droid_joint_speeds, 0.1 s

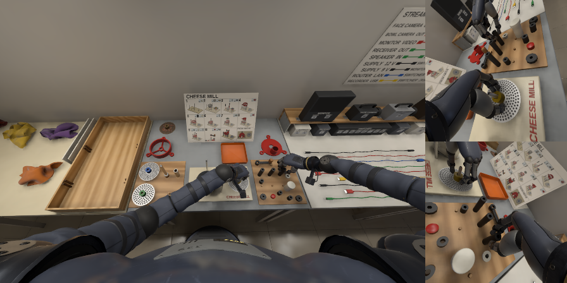R joints 42 68 -85 85 119 -19 -63, 448 -370 916, 0 1 -100, 70 71 1, 12, tips 15 32 124, 24 58 126, 6 60 125, -10 40 65, -21 39 59. L joints 18 1 -59 80 15 -52 2, 403 -137 891, 0 0 -100, -57 82 0, 36, tips 15 -21 125, 24 -72 125, 6 -72 126, -10 -41 66, -22 -39 59. Torso joints 923. Base. Head 0 54. Camera 123 0 1624, 58 0 -81, 0 -100 0

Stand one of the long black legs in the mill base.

[0.38, 0.18, -0.34, 0.26, -0.10, 0.01, 0.26, 1.00, 0.000, 0.000, 0.000, 0.000, 0.000, 0.000, 0.000, 0.000, 0.000, 0.000, 0.000, -0.016, 0.003, 0.005, -0.019, 0.03, 0.04, 0.03, 0.31, 0.01, -0.29, 0.05, 0.59, 0.000, 0.000, 0.000, 0.000, 0.000, 0.000, 0.000, 0.000, 0.000, 0.000, 0.000, 0.000, 0.000, 0.000, 0.000, 0.000, 0.000, 0.000, 0.00, 0.00, 0.00]
